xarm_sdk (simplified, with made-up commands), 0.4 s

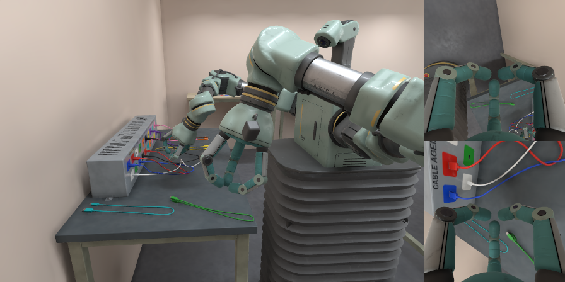R 580 -121 135, 53 -21 -82, -76 30 -57, 12, tips 0 -14 132, 13 7 133, -12 7 132. L 420 410 268, 35 13 -93, 87 32 38, 12, tips 0 14 132, 12 -7 132, -12 -7 133. Base. Camera 459 829 487, -4 -95 -30, -100 4 -2
right.set_servo_cartesian([580.2, -121.0, 135.1, -145.1, 0.2, -111.4])
right.set_gripper_position(75)
right.move_thumb(0.0, -14.1, 132.4)
right.move_index(12.6, 7.1, 132.7)
right.move_middle(-12.2, 7.2, 132.4)
left.set_servo_cartesian([420.0, 410.4, 268.5, 157.9, 0.2, 110.1])
left.set_gripper_position(74)
left.move_thumb(0.0, 14.4, 132.5)
left.move_index(12.2, -7.1, 132.5)
left.move_middle(-12.1, -7.3, 132.6)
base.move(0.0, 0.0, 0.0)

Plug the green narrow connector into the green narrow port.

right.set_servo_cartesian([551.2, -18.5, 114.7, -146.3, 0.3, -117.3])
right.set_gripper_position(77)
right.move_thumb(0.0, -14.5, 132.8)
right.move_index(12.5, 7.2, 132.8)
right.move_middle(-12.6, 7.2, 132.7)
left.set_servo_cartesian([420.0, 410.2, 268.5, 157.9, 0.2, 110.1])
left.set_gripper_position(76)
left.move_thumb(0.0, 14.4, 132.6)
left.move_index(12.2, -7.3, 133.0)
left.move_middle(-12.1, -7.5, 133.1)
